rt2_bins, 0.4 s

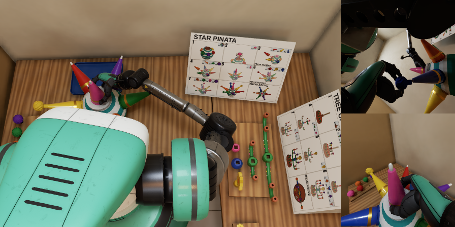R 410 119 214, -38 54 -75, 82 57 0, 48, tips 15 14 124, 24 75 125, 7 77 125, -10 43 56, -22 42 50. L 166 214 193, 99 11 11, 0 73 -68, 28, tips 11 -25 123, 24 -69 125, 5 -67 125, -10 -43 56, -22 -42 51. Base. Camera -131 -160 1312, 38 0 -92, -2 -100 0

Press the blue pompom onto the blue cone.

0 128 128 128 128 128 128 169 128 128 128 128 128 128 128 128 128 128 128 128 128 128 128 129 128 129 128 128 128 222 130 120 125 128 131 127 128 131 126 128 128 128 128 128 128 128 128 128
